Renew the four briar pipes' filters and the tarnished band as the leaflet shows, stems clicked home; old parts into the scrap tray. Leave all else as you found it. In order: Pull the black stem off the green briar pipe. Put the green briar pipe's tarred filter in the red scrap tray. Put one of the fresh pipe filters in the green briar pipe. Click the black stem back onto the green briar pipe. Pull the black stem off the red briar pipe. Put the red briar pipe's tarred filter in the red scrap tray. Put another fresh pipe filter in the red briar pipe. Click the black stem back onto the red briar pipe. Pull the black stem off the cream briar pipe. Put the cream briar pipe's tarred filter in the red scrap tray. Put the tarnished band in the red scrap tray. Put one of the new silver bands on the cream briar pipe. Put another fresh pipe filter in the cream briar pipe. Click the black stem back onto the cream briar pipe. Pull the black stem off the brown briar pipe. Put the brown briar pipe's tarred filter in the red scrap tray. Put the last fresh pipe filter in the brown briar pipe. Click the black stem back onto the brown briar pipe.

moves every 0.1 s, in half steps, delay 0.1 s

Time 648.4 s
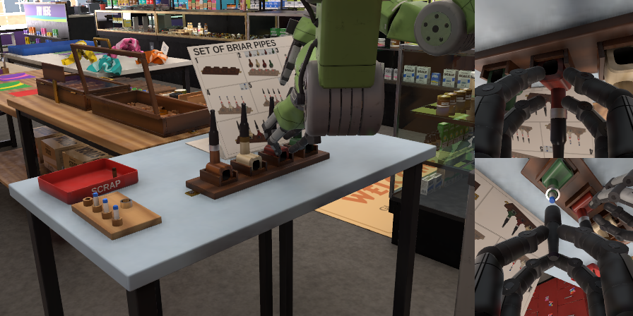C519 R529554546466594502493500400007t518488646i518511646m482505646r482495646e595521486 L522584523477577560406500465018t518517647i518483647m482483646r482517646e530535408

R501498497
hold
hold
R499516498 Lt500494499i500506499m500504500r500496500
R499532498
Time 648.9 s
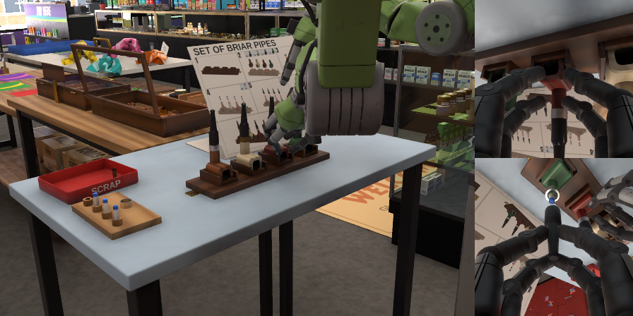C519 R529555546466594502493500400007t518488646i518511646m482505646r482495646e595521486 L522584523477577560406500465016t518516647i518484647m482483646r482517646e530535408

R501536497 Li500506500
R501526497 Lt500498500m500504500r500496500
R501524497 Lt500498499i500504498m500504498r500496498
R501528497t500517492i500476488m500475486r500525486 Lt500499500i500501500m500501500r500499500
